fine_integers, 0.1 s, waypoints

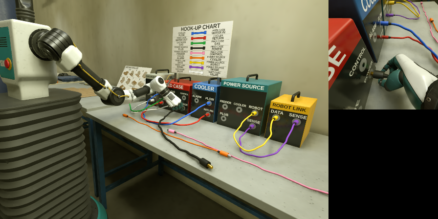R 649 -425 49, 62 -2 -78, -29 -93 -20, 8, tips 12 32 124, 15 64 125, 7 45 62, -10 43 56, -22 41 51. Base. Camera -406 -957 377, 82 50 -28, 53 -85 3
64927,-42510,4867,-28282,5353,-9900,793,1240,3175,12407,1545,6437,12549,668,4499,6239,-987,4283,5588,-2174,4142,5095,0,0,0

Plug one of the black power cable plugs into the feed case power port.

66100,-42465,5322,-28248,5325,-9998,0,1935,6837,10664,2235,2857,10837,668,4502,6233,-999,4308,5568,-2105,4054,5156,64,-23,3
